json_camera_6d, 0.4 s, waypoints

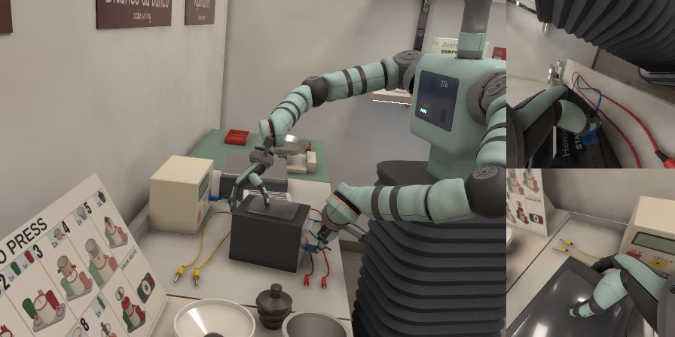R -2 95 1150, 25 90 -35, -93 33 19, 71, tips 13 1 105, 18 83 104, 4 86 105. L 161 196 1140, -44 82 38, -26 29 -92, 0, tips 14 -32 104, 14 -48 105, 6 -37 59. Base. Camera 574, 8 -95 -31
{"right": {"position": [-0.002, 0.095, 1.150], "rotation": [-0.289, -0.279, -0.916, -0.925, 0.327, 0.193], "gripper": 0.071, "thumb": [0.013, 0.001, 0.105], "index": [0.018, 0.083, 0.104], "middle": [0.004, 0.086, 0.105]}, "left": {"position": [0.161, 0.196, 1.140], "rotation": [0.861, 0.501, -0.087, -0.261, 0.288, -0.921], "gripper": 0.000, "thumb": [0.014, -0.032, 0.104], "index": [0.014, -0.048, 0.105], "middle": [0.006, -0.037, 0.059]}, "base": [0.000, 0.000, 0.000]}

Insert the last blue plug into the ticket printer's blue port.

{"right": {"position": [0.001, 0.097, 1.149], "rotation": [-0.290, -0.277, -0.916, -0.925, 0.329, 0.193], "gripper": 0.058, "thumb": [0.012, 0.002, 0.105], "index": [0.018, 0.079, 0.106], "middle": [0.004, 0.083, 0.105]}, "left": {"position": [0.154, 0.195, 1.140], "rotation": [0.864, 0.498, -0.074, -0.245, 0.288, -0.926], "gripper": 0.001, "thumb": [0.016, -0.054, 0.094], "index": [0.018, -0.026, 0.094], "middle": [0.006, -0.037, 0.055]}, "base": [0.000, 0.000, 0.001]}
